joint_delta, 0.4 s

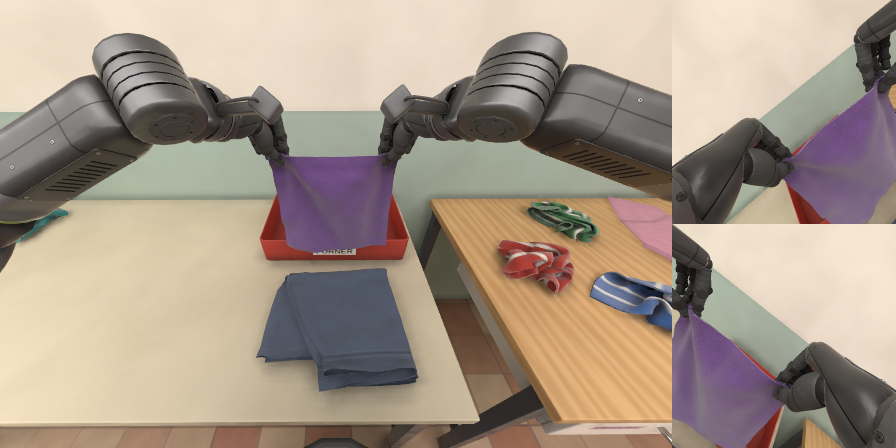R joints 117 44 -82 112 63 -68 62, 538 -98 368, 39 17 -90, 88 22 43, 0, tips 16 37 125, 21 52 126, 2 47 125, -13 47 122, -27 49 109. L joints 105 43 -67 112 59 -76 57, 537 102 367, 39 -16 -90, -88 21 -42, 0, tips 15 -41 124, 21 -51 126, 4 -49 125, -13 -47 121, -28 -49 109. Torso joints 241. Base. Head 0 34. Camera 126 -3 540, 77 0 -64, 0 -100 0

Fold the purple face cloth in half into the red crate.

R500501500500500500499500t504537482i498478490m503491495r500501500l500501500 L500499500500500499501501t505467482i498522490m501509495r500499500l500500500 B500500500 E500500
